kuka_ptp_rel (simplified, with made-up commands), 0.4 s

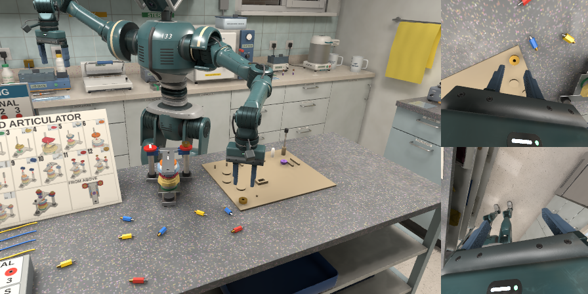R joints -23 123 37 114 -58 86 -140, 375 -301 341, 0 0 -100, 0 -100 0, 110. L joints 67 62 -73 56 -97 82 4, 489 556 86, -1 1 -100, 21 -98 -1, 41. Torso joints 502. Base. Camera 1299 813 600, -83 -35 -43, -40 92 3

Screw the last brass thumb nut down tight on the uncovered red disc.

L: PTP_REL {A1 -2.80, A2 -2.47, A3 -0.27, A4 -4.58, A5 0.63, A6 -3.45, A7 -0.80}
